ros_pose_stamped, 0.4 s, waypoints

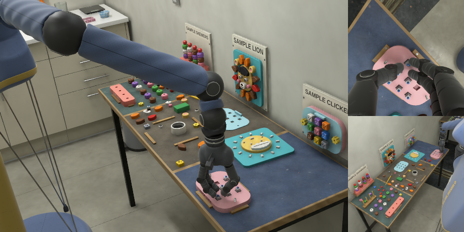R 246 -1062 853, 0 0 -100, -37 93 0, 9, tips 0 -16 175, 15 15 177, -15 16 177. Base. Camera -620 -1880 1735, 59 67 -45, 71 -70 -11
pose: {position: {x: 0.2457, y: -1.0618, z: 0.8526}, orientation: {x: 0.189, y: -0.982, z: 0.001, w: 0.002}}
gripper: {position: 0.0091}
thumb: {thumb_x: 0.0000, thumb_y: -0.0162, thumb_z: 0.1748}
index: {index_x: 0.0152, index_y: 0.0153, index_z: 0.1770}
middle: {middle_x: -0.0152, middle_y: 0.0155, middle_z: 0.1768}
base: {forward: 0.0000, left: 0.0000, turn_left: 0.000}

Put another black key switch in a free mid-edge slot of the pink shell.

pose: {position: {x: 0.2700, y: -1.0403, z: 0.8871}, orientation: {x: 0.181, y: -0.984, z: 0.002, w: 0.001}}
gripper: {position: 0.0137}
thumb: {thumb_x: 0.0000, thumb_y: -0.0193, thumb_z: 0.1764}
index: {index_x: 0.0152, index_y: 0.0175, index_z: 0.1781}
middle: {middle_x: -0.0152, middle_y: 0.0177, middle_z: 0.1780}
base: {forward: 0.0000, left: 0.0000, turn_left: 0.001}
